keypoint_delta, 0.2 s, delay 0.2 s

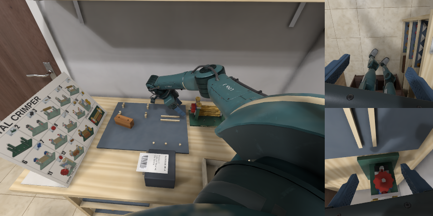R 100 512 591, 67 75 3, -8 3 100, 84. L -466 296 -59, 0 100 0, 32 0 95, 110. Base. Head -42 41. Camera 594, 0 66 75, 100 0 0

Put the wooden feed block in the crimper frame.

R402483455514519530403533550 L500500500 B500500500
